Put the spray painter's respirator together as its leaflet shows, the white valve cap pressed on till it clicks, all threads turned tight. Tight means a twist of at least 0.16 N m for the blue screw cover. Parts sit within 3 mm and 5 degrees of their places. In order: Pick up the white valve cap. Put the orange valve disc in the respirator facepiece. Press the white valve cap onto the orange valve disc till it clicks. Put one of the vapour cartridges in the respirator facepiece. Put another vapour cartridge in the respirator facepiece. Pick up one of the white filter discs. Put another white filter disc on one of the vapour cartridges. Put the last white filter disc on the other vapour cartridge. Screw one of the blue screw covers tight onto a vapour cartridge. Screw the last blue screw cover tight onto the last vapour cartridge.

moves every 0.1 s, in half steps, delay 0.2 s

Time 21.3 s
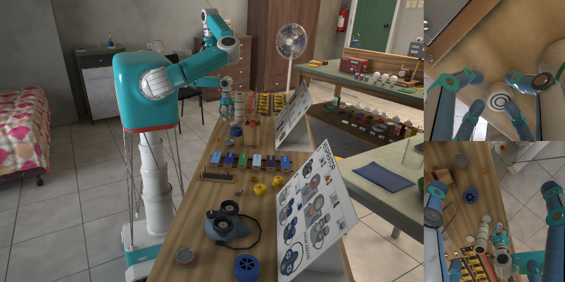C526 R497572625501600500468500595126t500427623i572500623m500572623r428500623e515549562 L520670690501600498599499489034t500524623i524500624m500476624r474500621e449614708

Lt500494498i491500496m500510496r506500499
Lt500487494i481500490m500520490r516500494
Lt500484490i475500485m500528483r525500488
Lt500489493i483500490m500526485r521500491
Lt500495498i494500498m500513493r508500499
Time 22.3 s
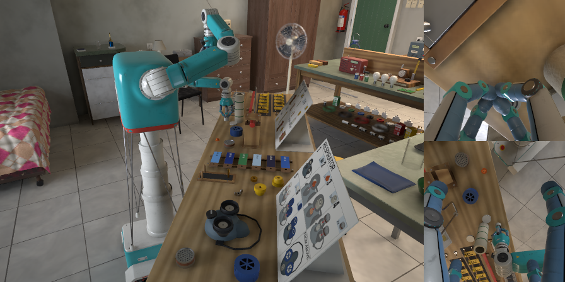C526 R497572625501600500468500595126t500427623i572500623m500572623r428500623e515549562 L520671691501600500599499490005t500509619i505500618m500491620r493500615e448614708

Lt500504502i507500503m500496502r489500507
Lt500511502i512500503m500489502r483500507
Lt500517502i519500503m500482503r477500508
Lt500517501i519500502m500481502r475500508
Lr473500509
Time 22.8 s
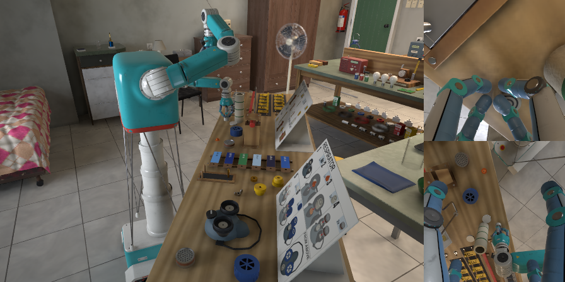C526 R497572625501600500468500595126t500427623i572500623m500572623r428500623e515549562 L520671691501600500599499490021t500518622i516500622m500484622r492500615e448614708

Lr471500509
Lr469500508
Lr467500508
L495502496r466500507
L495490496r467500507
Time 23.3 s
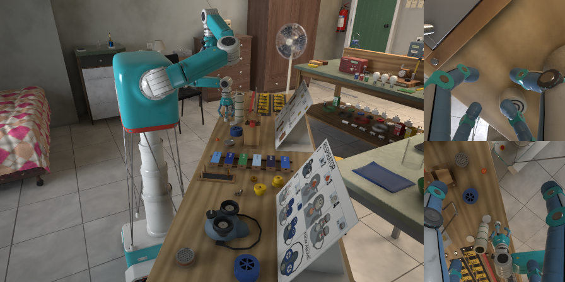C526 R497572625501600500468500595126t500427623i572500623m500572623r428500623e515549562 L520671691501600500599499490051t500532623i532500623m500468623r481500617e448614708

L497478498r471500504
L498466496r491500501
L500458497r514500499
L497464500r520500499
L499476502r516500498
